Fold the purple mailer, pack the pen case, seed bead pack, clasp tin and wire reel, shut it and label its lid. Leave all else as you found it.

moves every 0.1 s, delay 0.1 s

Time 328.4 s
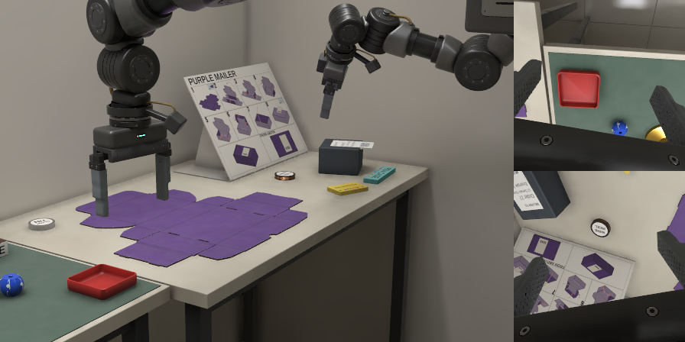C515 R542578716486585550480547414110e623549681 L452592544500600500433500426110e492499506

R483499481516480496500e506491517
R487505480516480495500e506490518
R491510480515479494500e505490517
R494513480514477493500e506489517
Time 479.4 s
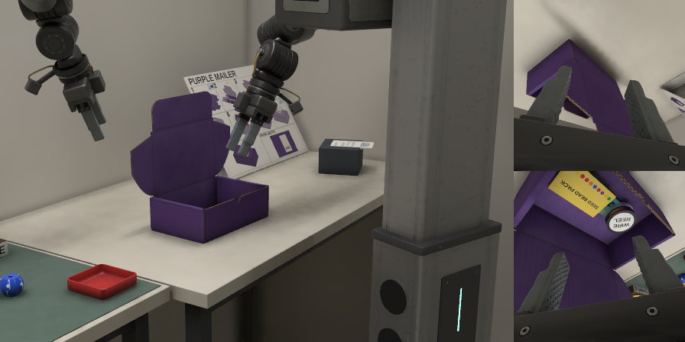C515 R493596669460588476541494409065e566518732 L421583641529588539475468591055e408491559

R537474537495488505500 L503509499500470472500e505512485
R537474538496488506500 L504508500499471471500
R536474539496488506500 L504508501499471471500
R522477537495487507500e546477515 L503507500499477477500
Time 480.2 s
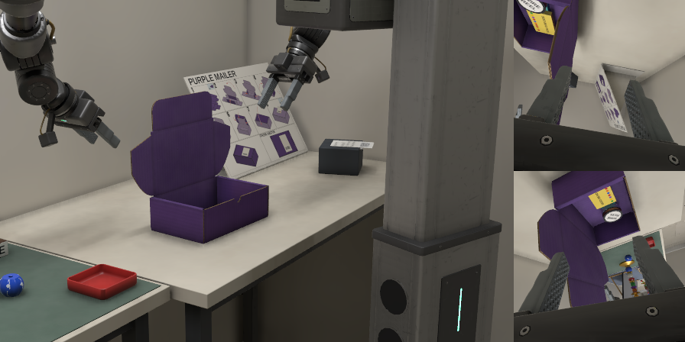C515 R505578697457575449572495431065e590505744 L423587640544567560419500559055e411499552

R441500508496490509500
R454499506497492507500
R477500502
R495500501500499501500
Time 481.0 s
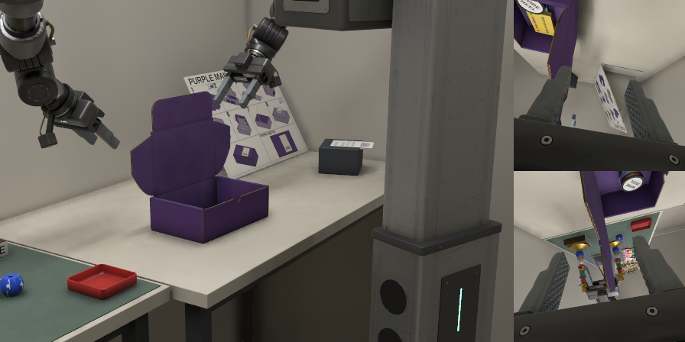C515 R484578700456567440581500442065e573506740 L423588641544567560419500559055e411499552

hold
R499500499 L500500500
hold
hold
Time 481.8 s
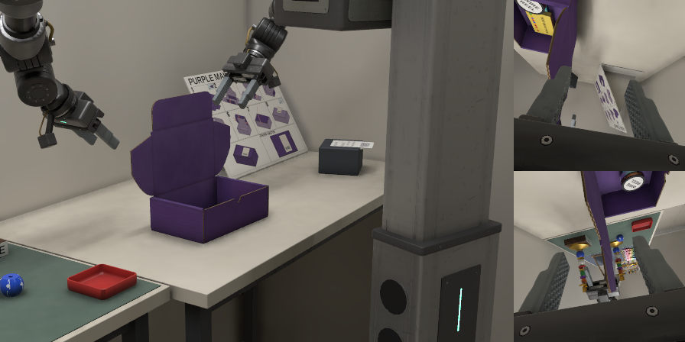C515 R482579699456567440581500441060e572508739 L423589641544567560419500558055e410500553

R480531474 L510515516
R480531475 L508515515
R481530474500500499500e475518479 L511514509500501500500
R483528475e476516479 L513511502
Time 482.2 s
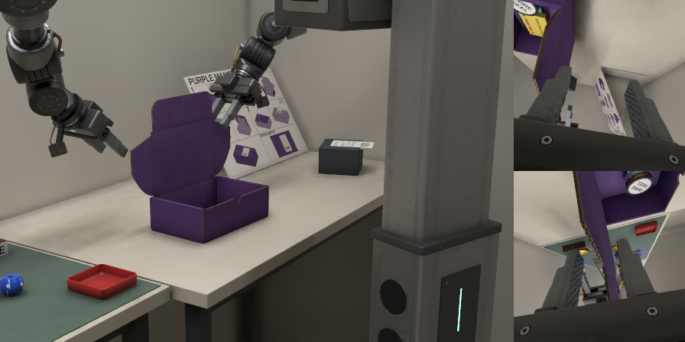C515 R474592689457567439581498441035e562516730 L427595647544567560419500559055e410505559

R489517483e485510486 L509506498
hold
hold
hold
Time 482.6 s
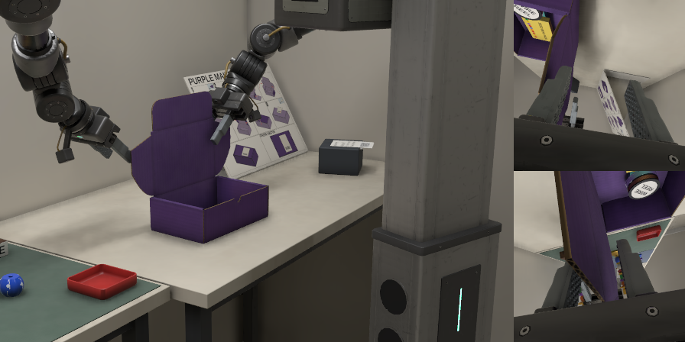C515 R471596684457567439581498441035e558519727 L429596646544567560419500559055e411506559

R500500501
hold
hold
hold
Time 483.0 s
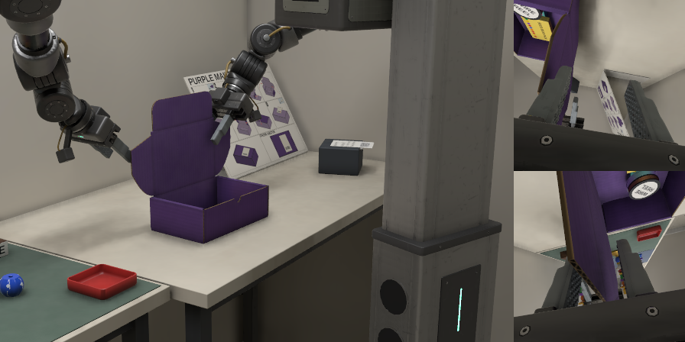C515 R471596684457567439581498441035e558519727 L429596646544567560420500559055e411506559

L501499500
hold
hold
hold
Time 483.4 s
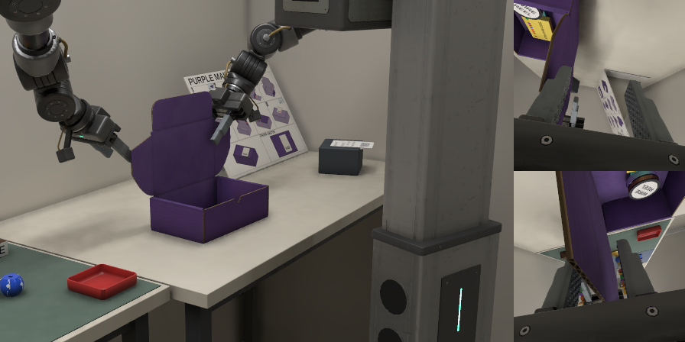C515 R471596684457567439581498441035e558519727 L430596646544567560420500559055e411506559

hold
R500500500500500500465
hold
hold
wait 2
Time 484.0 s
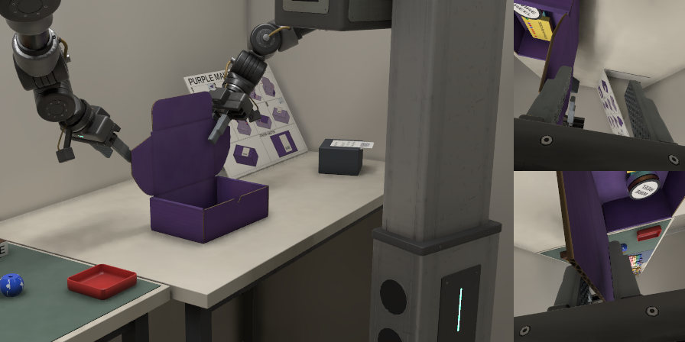C515 R471596684457567439581498441006e558519727 L430596646544567560419500559055e411506559

hold
R500500499500501501500 L502500498
R501502499501501502500 L507500493
R502503499 L513499489
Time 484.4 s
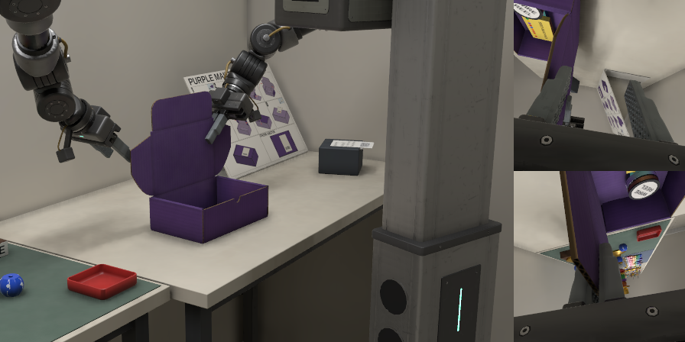C515 R471596684457567440580499441003e558519727 L430596646544567560420500559055e411506558

R501504499501500501500 L518499488
R500505500 L522500490
L526500494
L528500501
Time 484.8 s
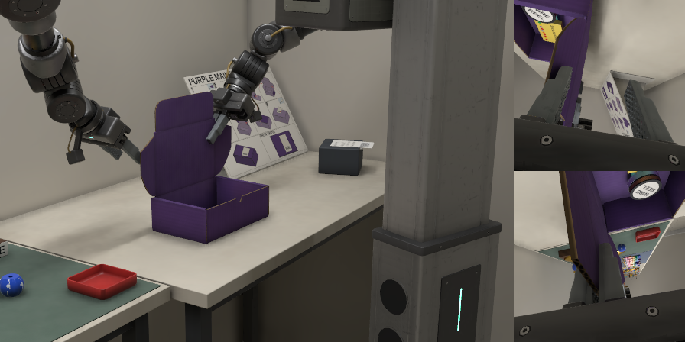C515 R472596684457567440582500442003e558519727 L436596642544567560419500559054e412505554

L529500508e499503508
L525500515e499506512
L521500519e499508516
L516500522
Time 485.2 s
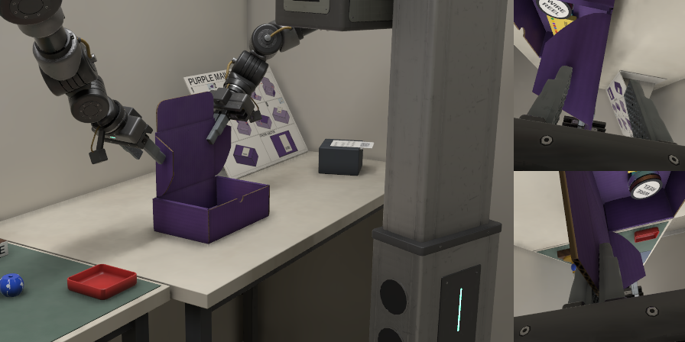C515 R472596684457567439582500442003e558519727 L447596644544567560419499559054e412507555

L510499524
L506502522500501500500
L503507516500503500500
L501509509500504500500
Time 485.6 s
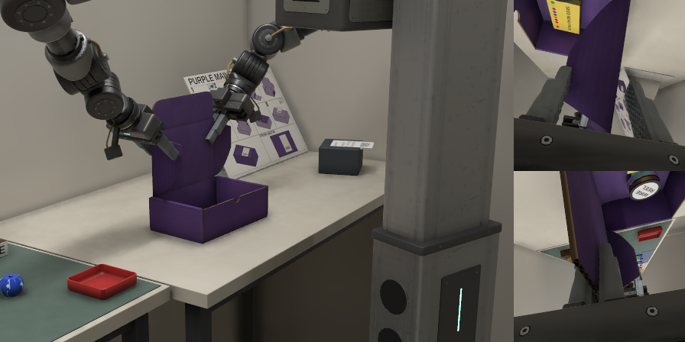C515 R472596684456567440581500441003e559519727 L452597653545567559420500560055e411511564

hold
hold
L499501501500500500500
hold
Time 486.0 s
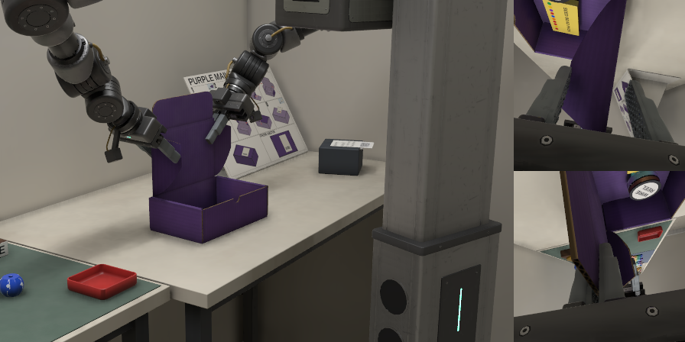C515 R472596684456567440581500441003e559519727 L452598654547567558422500563055e411512566

hold
L497500502500500500460
L496500502500500500460
L496500503500500500460
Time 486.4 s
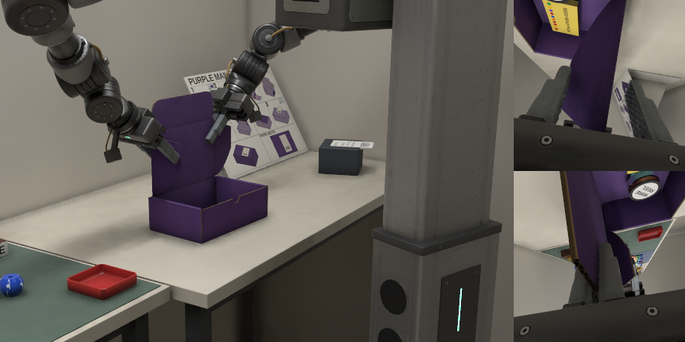C515 R472596684455567441580500440003e559520727 L452598655547567558422500563044e411512566

L497501502500500500460
L498500502500500500470
hold
hold
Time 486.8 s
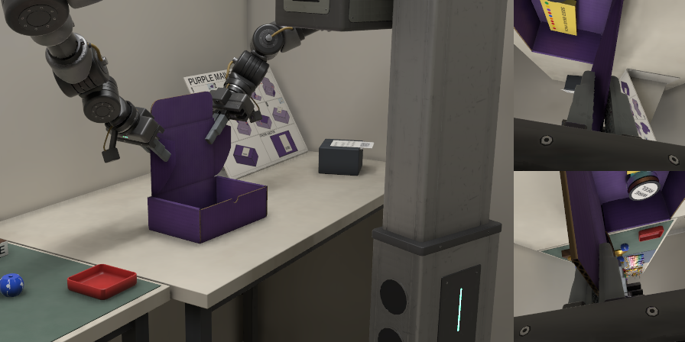C515 R472596684456567441580501440003e559520727 L451599655547567558423500563008e411512567

L500500500
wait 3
R501505500500500500540
R501505500500500500540
R500503500500500500540
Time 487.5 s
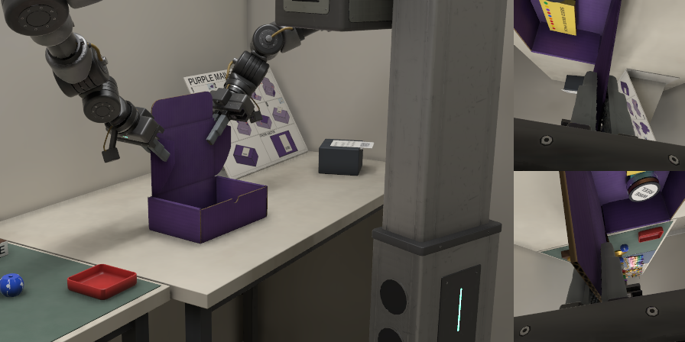C515 R472597684456567441580500440021e559520727 L451599655547567558422500563007e411512567

R500499500500500500527
hold
hold
R505499506
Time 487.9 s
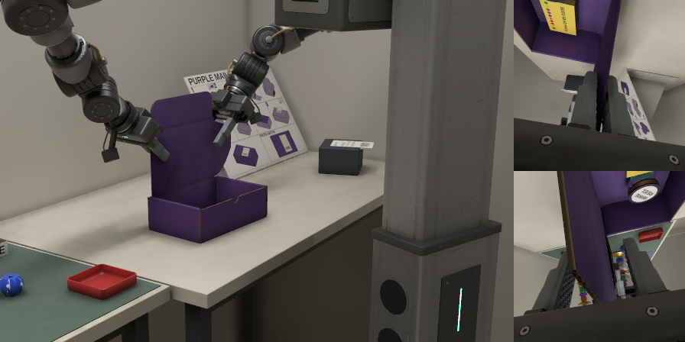C515 R472597684456567441580500440048e559520727 L451599655547567558422500563007e411512567

R514497517
R526496527
R536497532
R538499524
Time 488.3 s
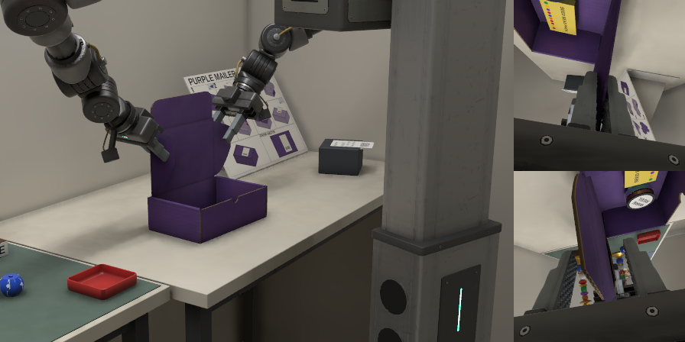C515 R481596693456567441580500440048e568518733 L451599655547567558423500563007e411512567

R532500505
R524500486e522501507
R517500476e516504503
R511500471e509505500
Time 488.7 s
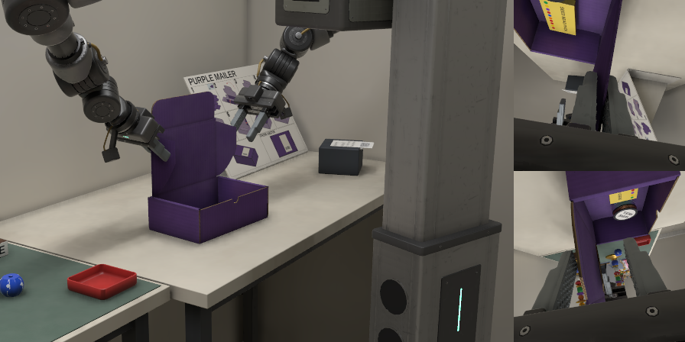C515 R491596693455567441580501440048e577518736 L451599655548567557423500564007e411511567

R504500468e502508497
R497500469e494508495
R491500473e489507493
R493502479 L502501500503498503500
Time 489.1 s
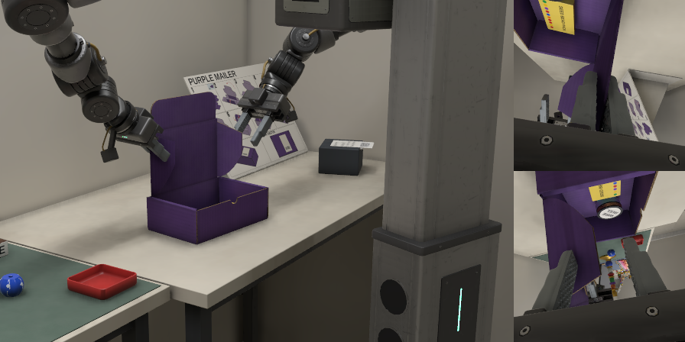C515 R492596680456567441580500440048e577521735 L451599655548567557423500564007e411511567

R500506484 L507501497507498509500
R508509488 L511502493511498514500
R511511490 L512503492512499516500
R511512491 L512504493512499517500
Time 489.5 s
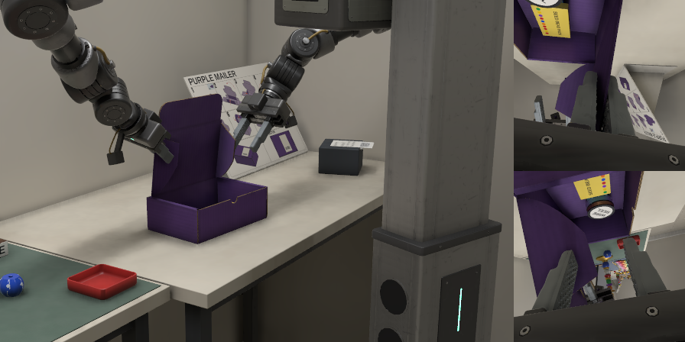C515 R494599675456567441580500440047e578524733 L454599652536566566424480562007e413513560

R510514492 L511505493513499517500
R509515493 L511506493513499517500
R508516493 L511507493512500517500e511519490
R508516494 L511508493512500516500e512521492
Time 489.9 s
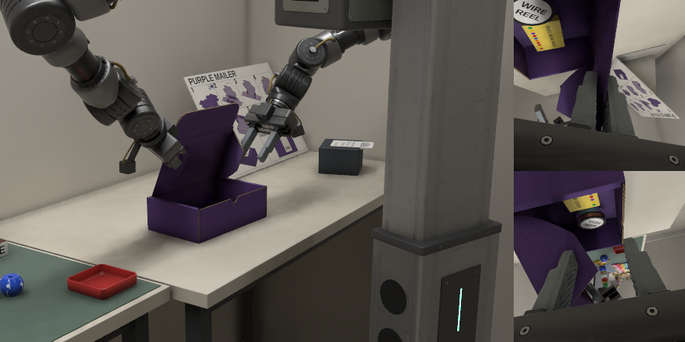C515 R497605672456567441580500440048e581528732 L458601649520560577432452556007e417520554

R507517495 L511509494512500516500e515525494
R510506503 L508508495510500513500
R514485516 L505505497505500507500
R512466524503500500500
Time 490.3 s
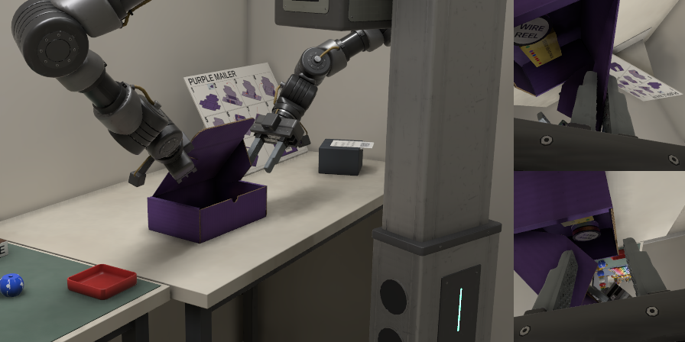C515 R502606673456567441580500440048e584529733 L461604647511552585442434548007e422527552

R505457522509501499500e506463522 L501501500500500501500
R494455514514501498500
R485453509518502497500
R478457499519502496500
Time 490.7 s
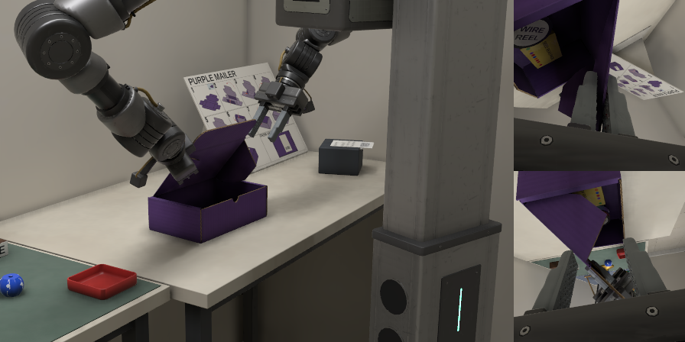C515 R501588680456577454579509440048e582513740 L461604648510552585443434548007e422528552

R472465488518502497500
R468478477515501498500
R466489468512501498500e435483474
R466496462509501498500e436487467
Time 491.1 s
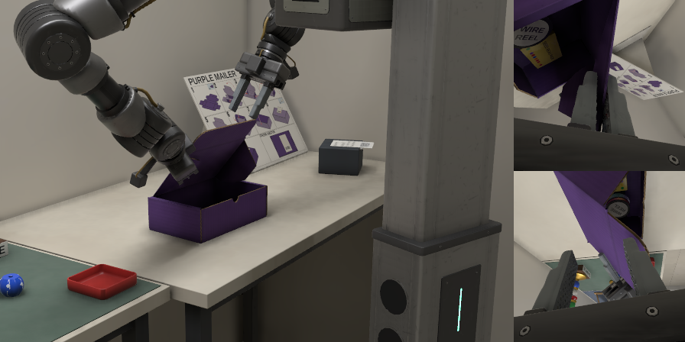C515 R490578674458586471578519441048e566504737 L461604647510552585443434548007e422528552

R466499459508501498500
R466500460508501499500
R466500460509501499500
R474499469507501499500
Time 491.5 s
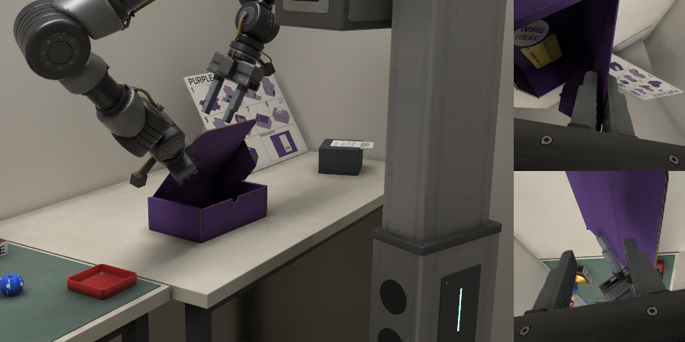C515 R475578656460590484578524442048e536500717 L461604647510552585443434548007e422528552

R487499484
R497500497 L500501500
R501500502
hold
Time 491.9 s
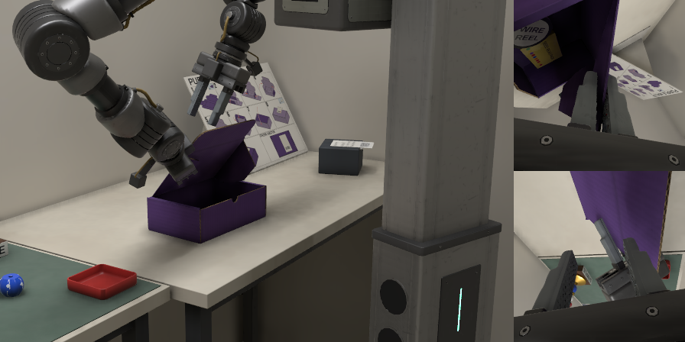C515 R472578652460591487578526443048e531499711 L461604647510552585443434548007e422528552

hold
hold
hold
R501500501
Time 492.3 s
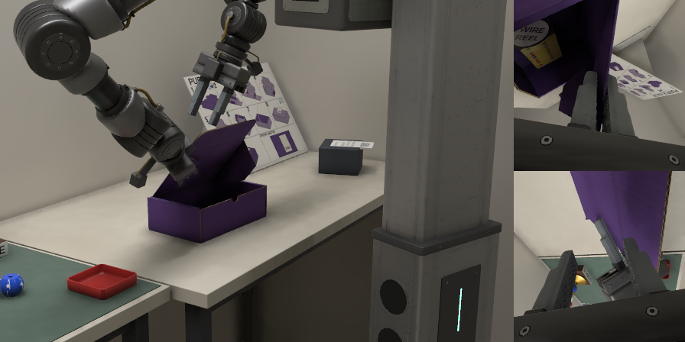C515 R471578652460591487578526443048e531499711 L461604647510552585443434548007e422528552

hold
hold
hold
R504506496
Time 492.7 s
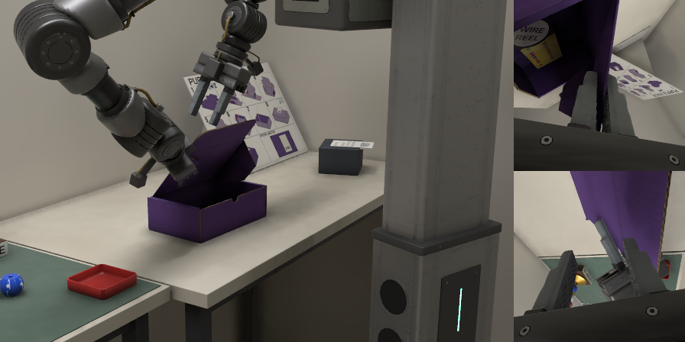C515 R472578652460591487578526443048e531499712 L461604647510552585443434548007e422528552

R509512493
R512515491
R512516491
R511520492
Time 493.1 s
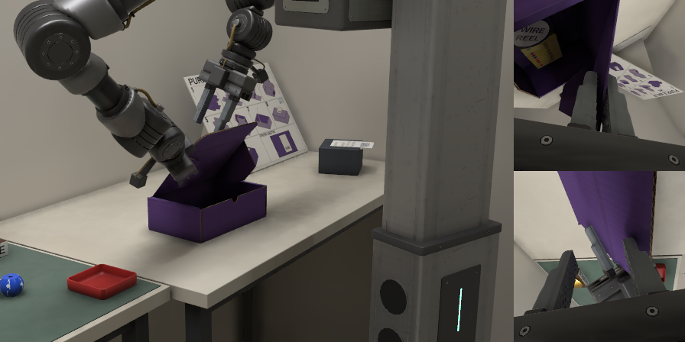C515 R476583649460591487578526443047e532504711 L462604647511553584443434548007e422528552

R508524494e502515496
R504527498
R500528501501500500500
R497528504 L502499500503500501500
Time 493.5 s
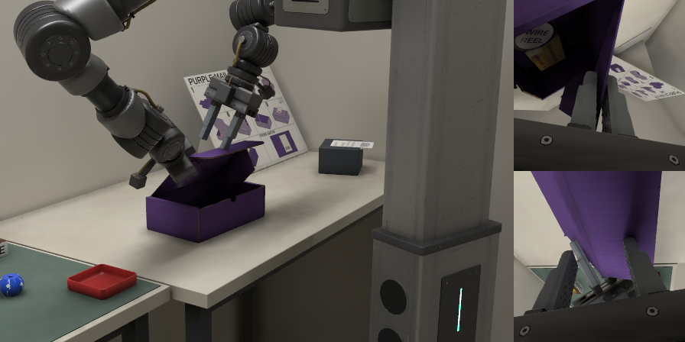C515 R478592647460591486578526443047e533510709 L461605647510553584444433549007e422528552

R496527504 L504501499505500504500
R497525504 L505503497507500506500
R497523503 L506504496508500508500
R498520502503500503500 L506506496508500509500
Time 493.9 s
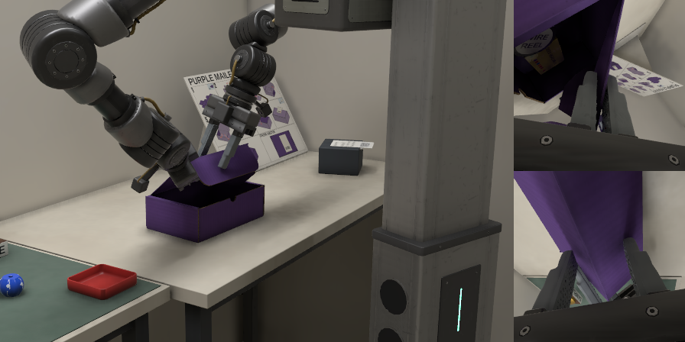C515 R476602648460591487578526443048e535517708 L462606647505547588450425543007e426533551

R499519502505500507500 L507507496509500510500
R500517501506500509500 L507506497509501511500
R501516500506500509500e504511496 L507506497508501510500
R500514500506501508500 L506506497508501509500
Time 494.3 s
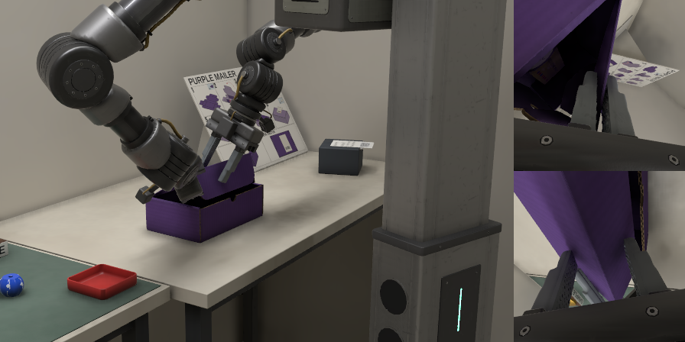C515 R477608648451587493575537445048e537522707 L464609645498537593462414534007e432541551

R501512499506501507500 L505506497508501509500
R500508500504500505500 L504504498505501506500
L503501499
R499502501
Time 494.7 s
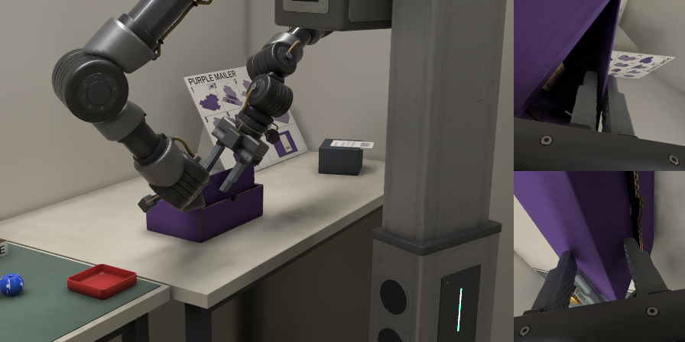C515 R477611648445584498572545448049e538524705 L465611645496531595470409528007e436545551

hold
hold
R499501501500501500503 L502499499501501500517
hold
hold
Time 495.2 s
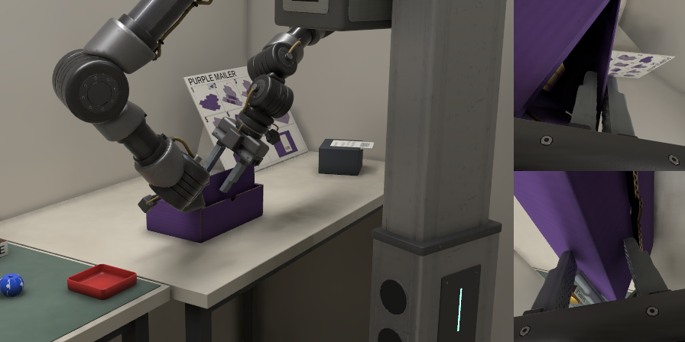C515 R477611648445584498572545447053e538524705 L465611645496530595470409528021e436545551

L501500500
R499502501499500499500 L501499497
R500503500498500498500 L501497490
R501503500498500497500 L501494479e496492489
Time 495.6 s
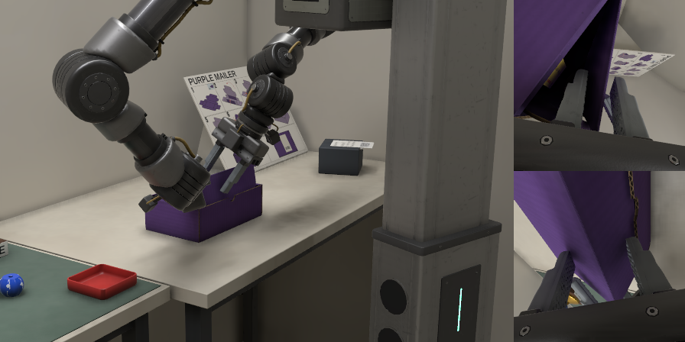C515 R477611648446584497572544447053e538524705 L465611644496530595470409528024e436545551

R501503499498500497500 L501490467
R502504499497500496500 L499487462499499499500
R503505498495500493500 L500485463497499497500
R504505497493500490500 L499485470493498494500
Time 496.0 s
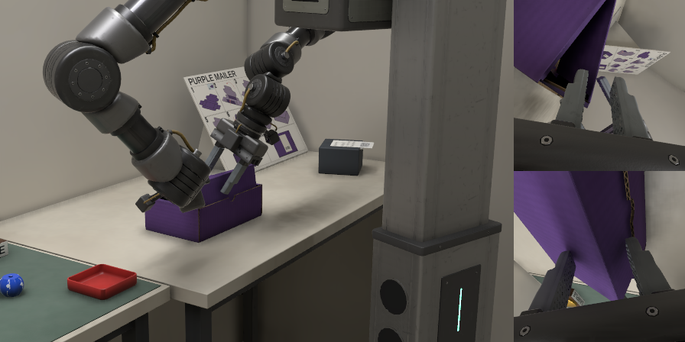C515 R478612647450586494574539445052e538524705 L466606631496531595469409529024e435540544

R504505497491500488500 L497486478489497491500
R504506497490500487500 L497487484487497488500
R503507498490500486500 L496487486486497487500
R503507498490500486500 L496486487486497488500
